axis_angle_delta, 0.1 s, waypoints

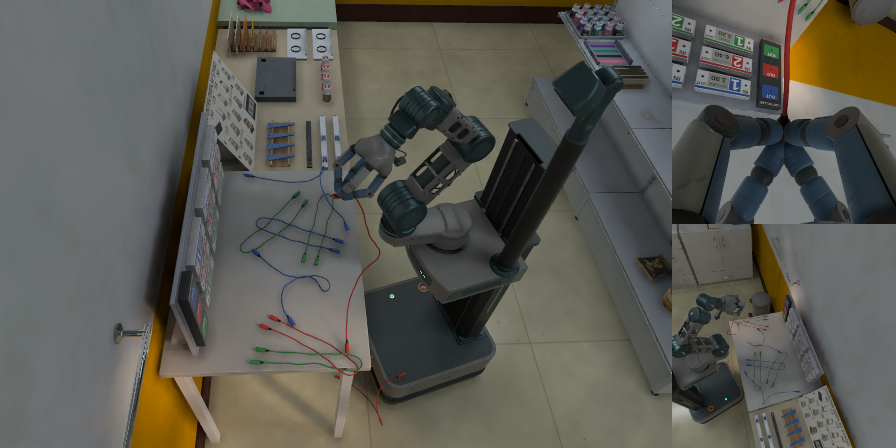R 441 35 1294, 71 13 -69, 35 78 51, 4, tips 0 -15 155, 14 0 155, 0 8 152, -8 0 152. Base. Camera 750 764 2189, -23 -57 -79, -94 33 4

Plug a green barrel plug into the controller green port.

position: -2.8 -8.7 -8.5; rotation: -0.07 0.73 -0.68 18.7; gripper: 0.0; thumb: 0.0 2.3 -1.6; index: -3.5 0.0 -2.9; middle: 0.0 -2.9 -2.4; ring: 2.9 0.0 -2.4
base: 0.0 0.0 -0.1
